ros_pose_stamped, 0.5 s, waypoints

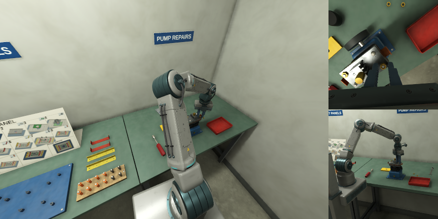R 448 -321 175, -1 -1 -100, -45 -89 1, 21. Base. Head -20 41. Camera 3 121 728, 71 -26 -66, -35 -94 0
pose: {position: {x: 0.4477, y: -0.3213, z: 0.1752}, orientation: {x: 0.972, y: -0.234, z: -0.003, w: 0.004}}
gripper: {position: 0.0210}
base: {forward: 0.0000, left: 0.0000, turn_left: 0.000}
head: {pan: -0.354, tilt: 0.715}

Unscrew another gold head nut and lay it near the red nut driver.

pose: {position: {x: 0.4478, y: -0.3213, z: 0.1751}, orientation: {x: 0.941, y: -0.338, z: -0.003, w: 0.003}}
